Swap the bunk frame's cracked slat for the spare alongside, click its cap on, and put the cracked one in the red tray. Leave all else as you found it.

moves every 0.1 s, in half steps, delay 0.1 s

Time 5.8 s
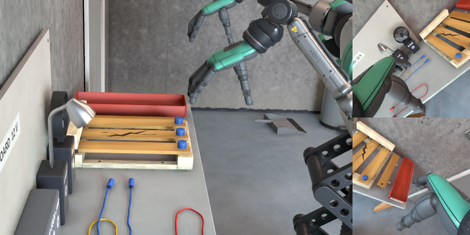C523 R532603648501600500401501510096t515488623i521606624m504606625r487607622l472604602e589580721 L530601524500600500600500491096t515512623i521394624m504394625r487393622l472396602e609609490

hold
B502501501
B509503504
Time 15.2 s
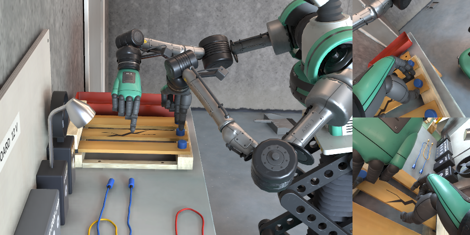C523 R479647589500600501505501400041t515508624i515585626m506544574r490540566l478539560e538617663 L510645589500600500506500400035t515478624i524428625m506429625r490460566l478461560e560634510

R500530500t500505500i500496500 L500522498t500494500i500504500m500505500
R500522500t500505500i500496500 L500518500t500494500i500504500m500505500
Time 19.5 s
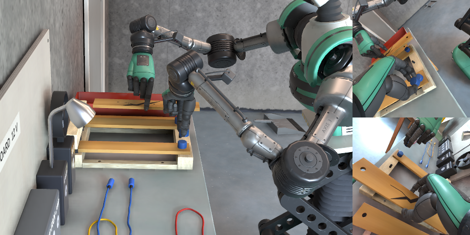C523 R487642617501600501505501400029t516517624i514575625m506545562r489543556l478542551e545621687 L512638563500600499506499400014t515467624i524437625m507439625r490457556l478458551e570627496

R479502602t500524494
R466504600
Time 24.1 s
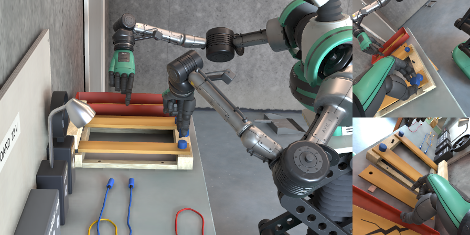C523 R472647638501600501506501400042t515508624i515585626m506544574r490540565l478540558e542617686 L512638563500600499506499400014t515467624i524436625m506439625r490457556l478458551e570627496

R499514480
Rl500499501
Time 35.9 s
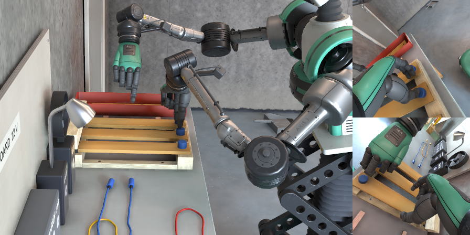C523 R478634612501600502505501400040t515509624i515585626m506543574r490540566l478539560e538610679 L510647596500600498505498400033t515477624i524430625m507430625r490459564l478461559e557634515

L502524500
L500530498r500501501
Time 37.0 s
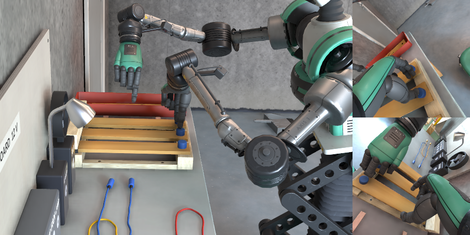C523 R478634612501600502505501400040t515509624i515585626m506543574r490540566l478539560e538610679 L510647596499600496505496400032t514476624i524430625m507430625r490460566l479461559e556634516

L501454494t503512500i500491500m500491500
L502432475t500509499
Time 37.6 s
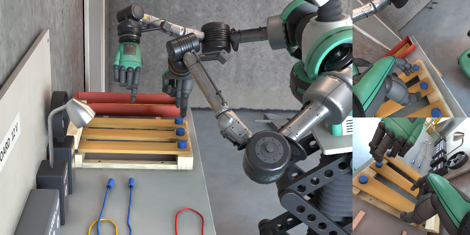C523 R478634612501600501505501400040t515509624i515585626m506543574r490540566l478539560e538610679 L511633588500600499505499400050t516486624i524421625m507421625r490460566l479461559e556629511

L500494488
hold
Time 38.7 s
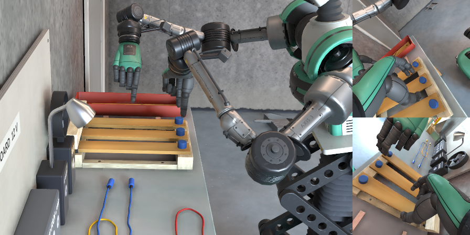C523 R478634612501600502505501400040t515509624i515585626m506543574r490540566l478539560e538610679 L511631583500600498505498400050t515485625i524421625m507421625r490460566l479461559e557628509

done
